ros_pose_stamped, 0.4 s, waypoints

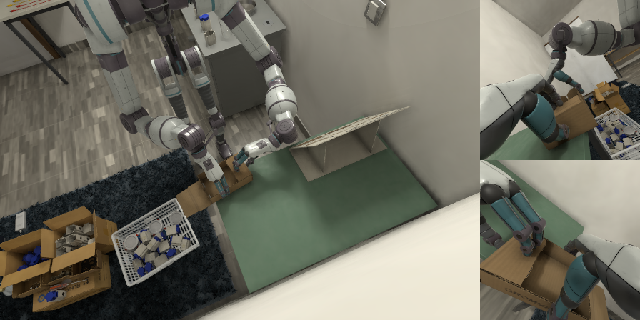R 621 -20 809, 1 0 -100, 99 12 1, 119, tips 16 -15 149, 29 136 150, 8 134 152. L 601 106 820, 11 -60 -79, -15 77 -62, 48, tips 21 -24 153, 30 -92 155, 6 -93 154. Base. Camera 1081 0 1820, -45 9 -89, 36 93 -9
right_pose: {position: {x: 0.6206, y: -0.0202, z: 0.8087}, orientation: {x: 0.663, y: 0.748, z: 0.003, w: 0.002}}
right_gripper: {position: 0.1190}
right_thumb: {thumb_x: 0.0156, thumb_y: -0.0147, thumb_z: 0.1490}
right_index: {index_x: 0.0289, index_y: 0.1364, index_z: 0.1496}
right_middle: {middle_x: 0.0076, middle_y: 0.1344, middle_z: 0.1516}
left_pose: {position: {x: 0.6011, y: 0.1057, z: 0.8201}, orientation: {x: -0.089, y: 0.941, z: -0.324, w: 0.030}}
left_gripper: {position: 0.0481}
left_thumb: {thumb_x: 0.0212, thumb_y: -0.0243, thumb_z: 0.1531}
left_index: {index_x: 0.0297, index_y: -0.0922, index_z: 0.1547}
left_middle: {middle_x: 0.0063, middle_y: -0.0934, middle_z: 0.1545}
base: {forward: 0.0000, left: 0.0000, turn_left: 0.000}

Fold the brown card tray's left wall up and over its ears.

right_pose: {position: {x: 0.6208, y: -0.0206, z: 0.8062}, orientation: {x: 0.664, y: 0.747, z: 0.002, w: 0.001}}
right_gripper: {position: 0.1150}
right_thumb: {thumb_x: 0.0167, thumb_y: -0.0089, thumb_z: 0.1509}
right_index: {index_x: 0.0279, index_y: 0.1265, index_z: 0.1535}
right_middle: {middle_x: 0.0085, middle_y: 0.1305, middle_z: 0.1519}
left_pose: {position: {x: 0.6014, y: 0.1053, z: 0.8170}, orientation: {x: -0.090, y: 0.941, z: -0.324, w: 0.029}}
left_gripper: {position: 0.0328}
left_thumb: {thumb_x: 0.0212, thumb_y: -0.0303, thumb_z: 0.1521}
left_index: {index_x: 0.0297, index_y: -0.0882, index_z: 0.1539}
left_middle: {middle_x: 0.0063, middle_y: -0.0915, middle_z: 0.1534}
base: {forward: 0.0003, left: 0.0005, turn_left: 0.000}
